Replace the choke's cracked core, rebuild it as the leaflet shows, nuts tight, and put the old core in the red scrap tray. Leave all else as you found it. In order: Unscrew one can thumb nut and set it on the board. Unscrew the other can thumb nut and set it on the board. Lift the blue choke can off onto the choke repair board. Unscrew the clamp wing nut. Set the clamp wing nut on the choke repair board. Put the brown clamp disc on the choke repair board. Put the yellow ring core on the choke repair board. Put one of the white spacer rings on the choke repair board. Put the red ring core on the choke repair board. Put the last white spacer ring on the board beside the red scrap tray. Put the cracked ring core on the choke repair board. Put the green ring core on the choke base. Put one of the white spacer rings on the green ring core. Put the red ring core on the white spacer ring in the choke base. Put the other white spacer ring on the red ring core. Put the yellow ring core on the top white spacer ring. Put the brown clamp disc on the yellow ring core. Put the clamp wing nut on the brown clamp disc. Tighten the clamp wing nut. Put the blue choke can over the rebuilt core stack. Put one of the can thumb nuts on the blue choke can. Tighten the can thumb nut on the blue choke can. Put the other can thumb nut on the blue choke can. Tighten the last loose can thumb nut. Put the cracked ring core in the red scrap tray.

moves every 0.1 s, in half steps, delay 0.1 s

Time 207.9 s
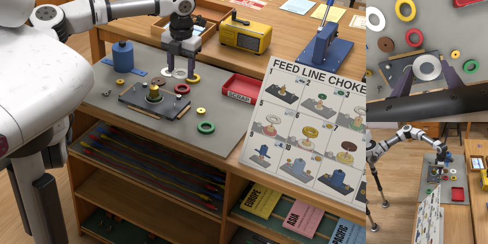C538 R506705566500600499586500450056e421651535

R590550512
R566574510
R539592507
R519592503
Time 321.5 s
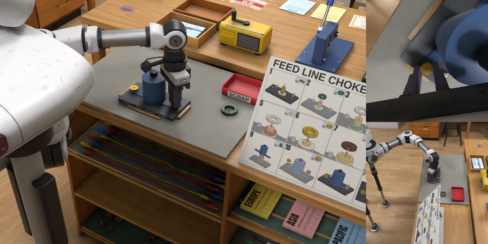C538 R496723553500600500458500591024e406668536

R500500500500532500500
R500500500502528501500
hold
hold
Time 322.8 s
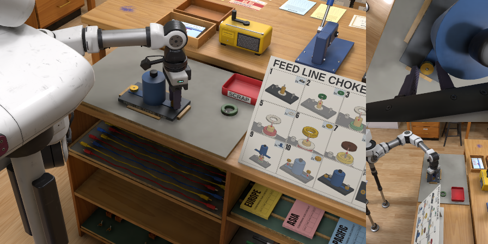C538 R496722553500600500471500596035e407667536

R534468500500482500500
R559480499500470500533
R586490498500458500500
R598496500501452498500
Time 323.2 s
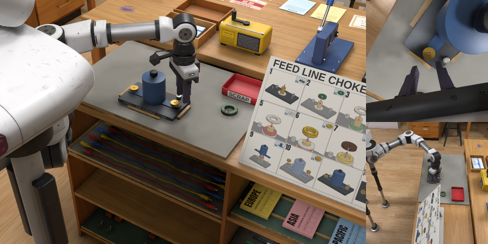C538 R507717553500600500454500589035e417664538

R605498501505450494500
R605502501511450491500
R602506501513450488500
R594510502513454488500
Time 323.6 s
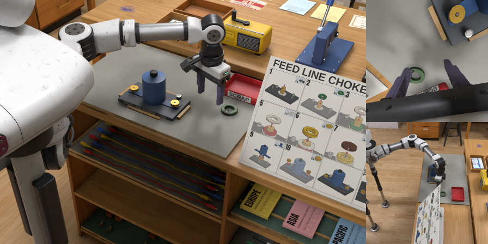C538 R528718553504600506426499567068e436663537

R571518503509462489500
R546524502505474494500
R520518501503486497500
hold
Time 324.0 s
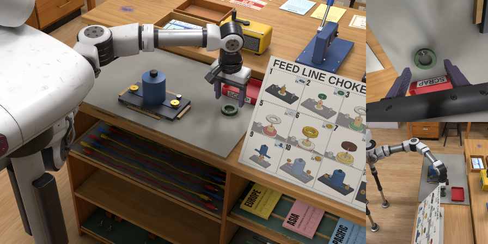C538 R538721554506599512414499552068e444664536

R500500500
hold
hold
R498518499e493518502
R498534499
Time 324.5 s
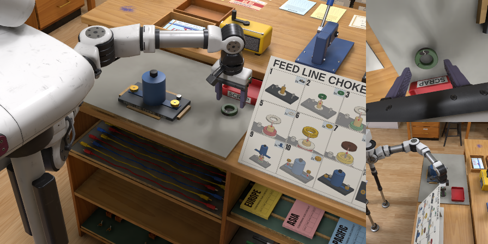C538 R539722554507599512414499551068e444666536

R498538499
R500528500500500500470
R500516500
R500510500
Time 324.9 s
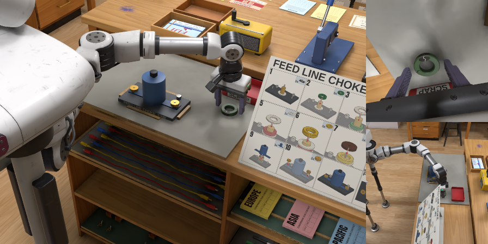C538 R538728554507599512414500551068e444669536

hold
hold
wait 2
R500476503
R503452508
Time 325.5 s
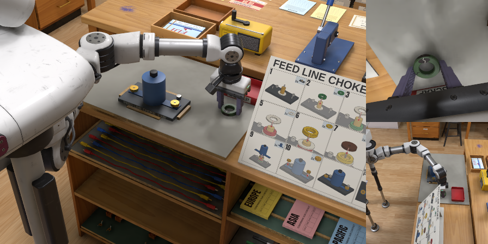C538 R538729554507599512414500551051e444669536

R513438522
R524446537
R538462560
R546478575
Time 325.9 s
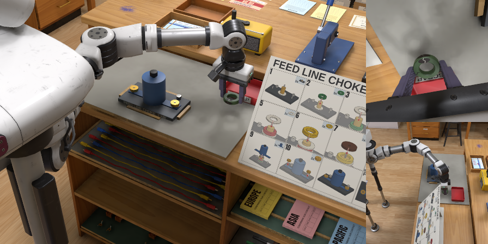C538 R542718559506599512414500551051e450664535

R551492581
R548502579
R537510561
R524514542
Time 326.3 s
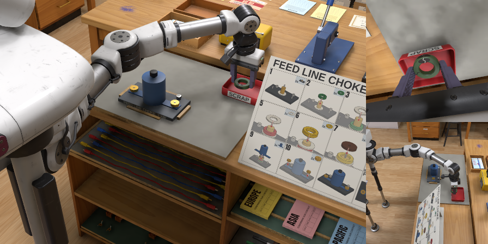C538 R551716575507599511414500551051e468665528

R513512522
hold
hold
hold
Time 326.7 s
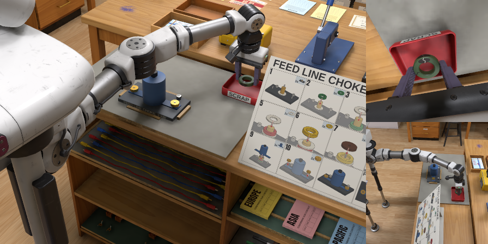C538 R554718578507599512414500551051e472666526

R497522495
R494542489
R495550490
R498536496500500500513
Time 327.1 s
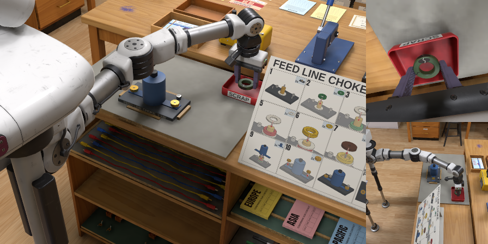C538 R553724577507599512414500551051e469669528

R500522497
R500510500
R499502502
hold
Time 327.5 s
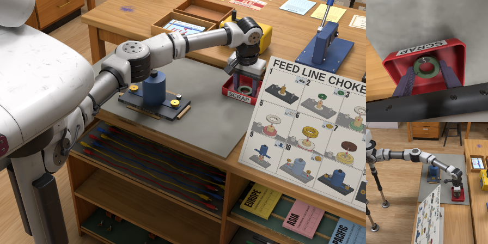C538 R553728577507599512414500551054e469671528

hold
hold
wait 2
R500472500
R498442499500500500521
